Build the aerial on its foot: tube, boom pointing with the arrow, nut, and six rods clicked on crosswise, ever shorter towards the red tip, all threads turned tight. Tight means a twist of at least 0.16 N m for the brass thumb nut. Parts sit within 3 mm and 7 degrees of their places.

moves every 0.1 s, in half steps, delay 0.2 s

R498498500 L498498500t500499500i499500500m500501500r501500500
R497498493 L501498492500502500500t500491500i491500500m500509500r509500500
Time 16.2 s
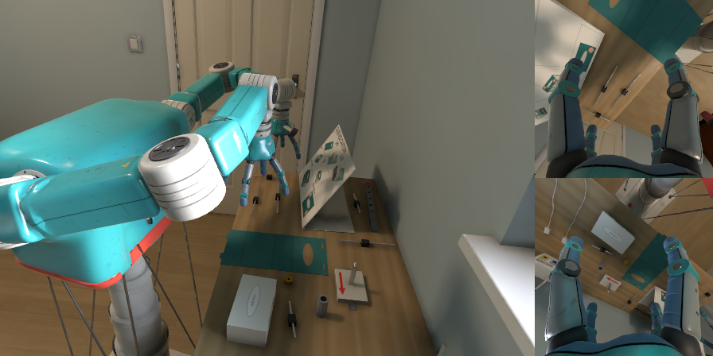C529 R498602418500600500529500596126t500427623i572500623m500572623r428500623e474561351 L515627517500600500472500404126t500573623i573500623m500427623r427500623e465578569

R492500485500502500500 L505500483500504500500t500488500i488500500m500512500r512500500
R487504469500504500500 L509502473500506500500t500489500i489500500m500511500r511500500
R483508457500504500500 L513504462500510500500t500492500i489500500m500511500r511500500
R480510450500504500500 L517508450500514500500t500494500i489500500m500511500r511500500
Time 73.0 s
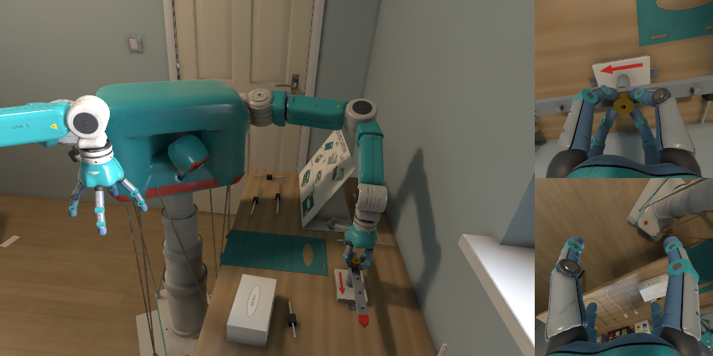C529 R418614406500600500598500519126t500427623i572500623m500572623r428500623e348570394 L572670434500600500440500580029t500521623i521500623m500479623r479500624e575588500

L500496500500390500500
L500498502500390500500
L500498502500390500500
L500498502500390498500e500494498
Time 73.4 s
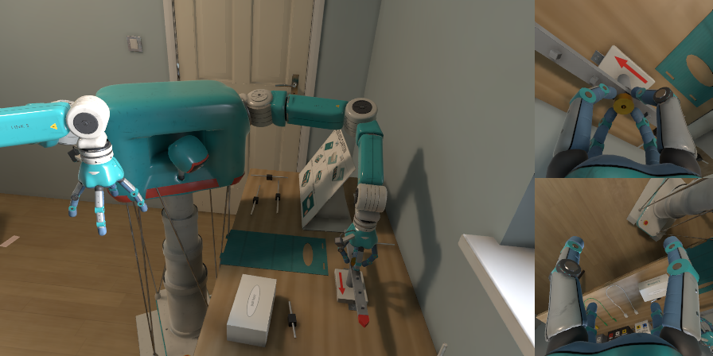C529 R418614406500600500598500519126t500427623i572500623m500572623r428500623e348570394 L572670434500600500400500509033t500523623i523500623m500477623r477500624e575587500

L500498502500390498500
L498496500500390500500
L500496502500390500500
Re502500500 L500496502500390498500e498492498
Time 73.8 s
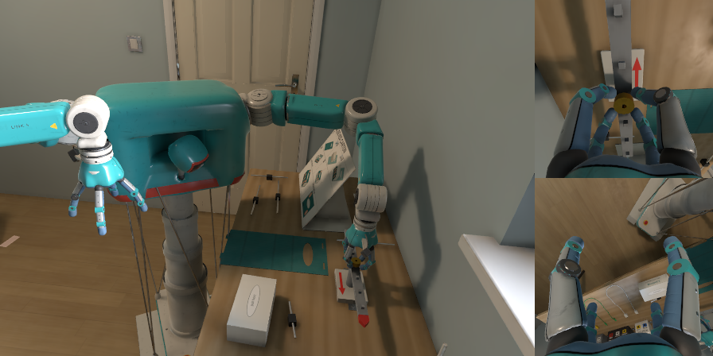C529 R418614406500600500598500519126t500427623i572500623m500572623r428500623e348570394 L572670434500600500426500432033t500523623i523500623m500477623r477500624e575587499

L500498502500390498500
L498498502500390500500
L500498502500390500500
L500496500500390500500
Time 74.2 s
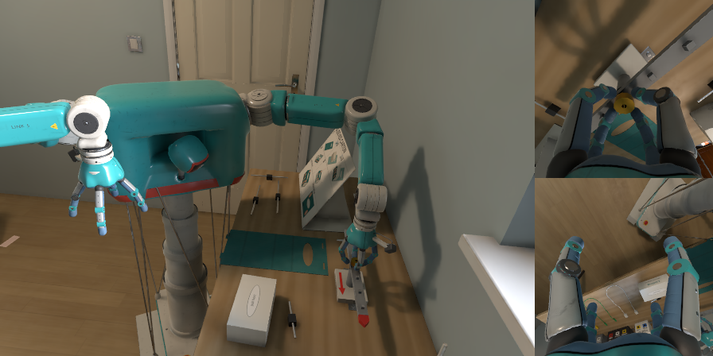C529 R418615406500600500598500519126t500427623i572500623m500572623r428500623e348570394 L572670434500600500500500400033t500523623i523500623m500477623r477500624e575586499

L500496500500390498500
L498498502500390498500e497492493
L498498502500390500500
L500496502500390500500
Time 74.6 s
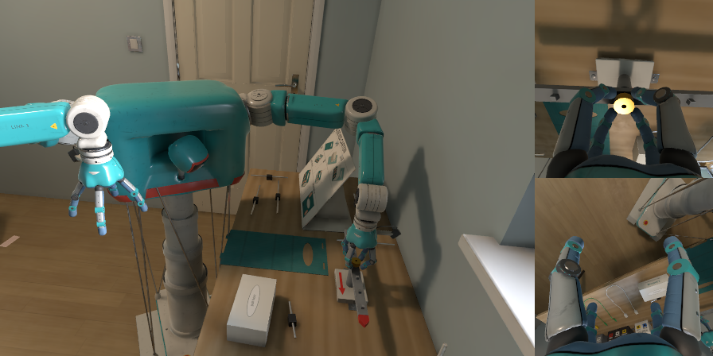C529 R418614406500600500598500519126t500427623i572500623m500572623r428500623e348570394 L572670434500600500575500433033t500523623i523500623m500477623r477500624e575586499

L502496502500390498500
L500496502500392498500
L498498500500390500500
L500498500500390500500e498494498
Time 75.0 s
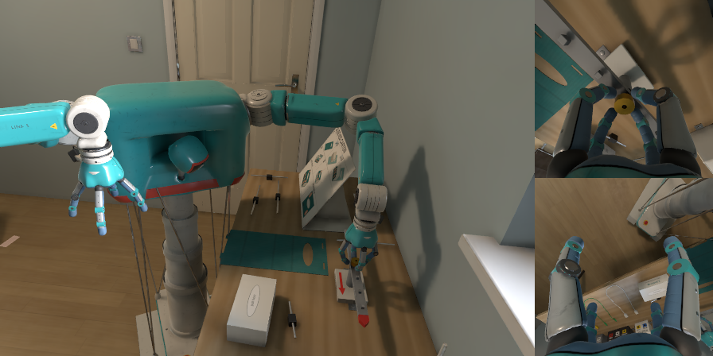C529 R418614406500600500598500519126t500427623i572500623m500572623r428500623e348570394 L572670434500600500599500511033t500523623i523500623m500477623r477500624e575585499

L500498502500390500500
L500496502500398500500
L500498502500436500500
hold
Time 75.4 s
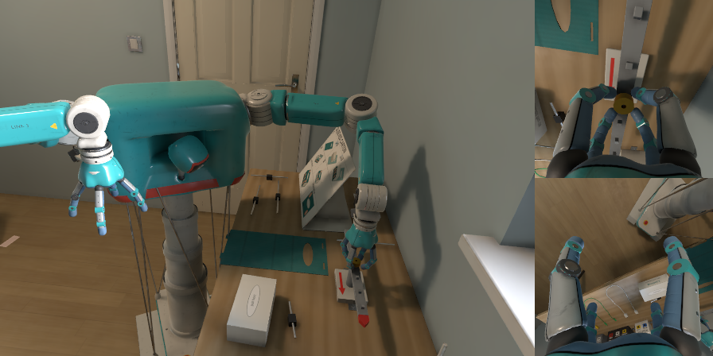C529 R418614406500600500598500519126t500427623i572500623m500572623r428500623e348570394 L572670434500600500559500581033t500523623i523500623m500477623r477500624e574584498

hold
L498496502500500500500
hold
hold
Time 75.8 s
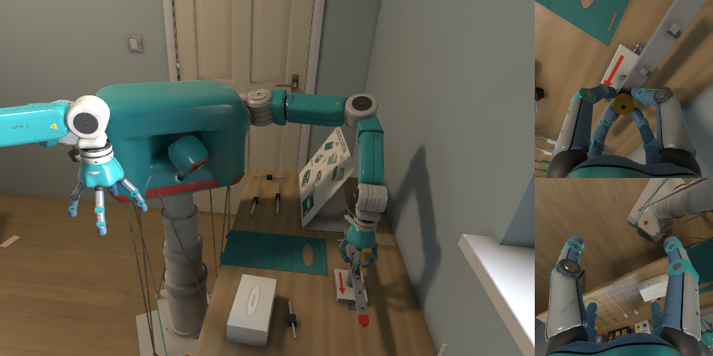C529 R418614406500600500598500519126t500427623i572500623m500572623r428500623e348570394 L572671434500600500534500594033t500523623i523500623m500477623r477500624e574584498

L500498500500510500500t500496500i496500500m500505500r505500500
L500498500500526500500t500495500i495500500m500506500r506500500
L500498502500562500500t500495500r506500500
L500496502500598500500t500495500i495500500m500506499r507500499
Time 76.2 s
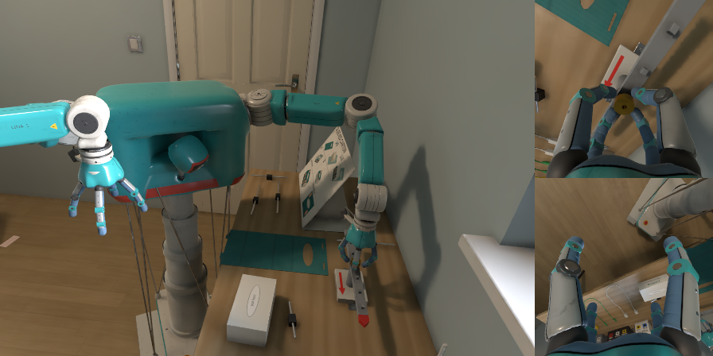C529 R418614406500600500598500519126t500427623i572500623m500572623r428500623e348570394 L572670434500600500537500593031t500522623i522500623m500477623r477500624e574584498

L500498502500614500500t500500499i495500500m500501500r502500499e500502500
L500498502500618502500t500497498i496500498m500505497r506500497
L498498502500618502500t500493497i491500495m500511495r512500495
L500498502498618500500t500490496i488500493m500515493r515500493
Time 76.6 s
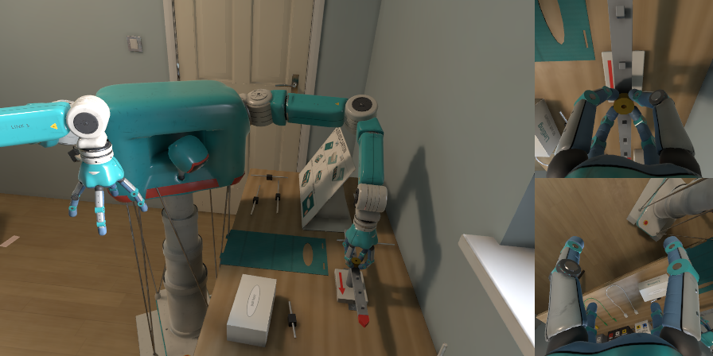C529 R418614406500600500598500519126t500427623i572500623m500572623r428500623e348570394 L572670434500600500585500552024t500518624i518500624m500481624r481500624e575584498

L500496502498618500500t500492497i490500495m500511495r512500494e500500500
L498496502500618500500t500493497
L498496502500618500500
L500496502500618502500
